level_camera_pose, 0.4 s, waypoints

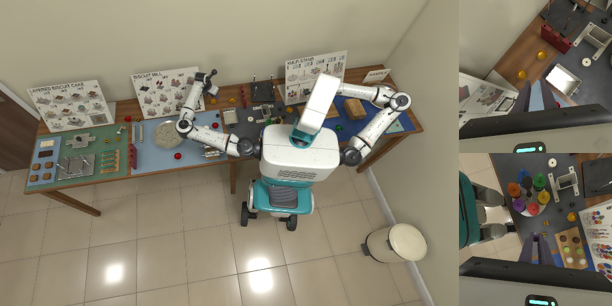R 422 1146 810, -14 99 5, 28 -1 96, 12. L -113 1211 1015, 21 93 31, 83 0 -56, 26. Base. Camera 2175, -1 89 45, 100 2 0
R605786452486599505528499596012 L472803504521593531583500444026 B500500500

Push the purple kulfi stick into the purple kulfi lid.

R581788440485599500502500600000
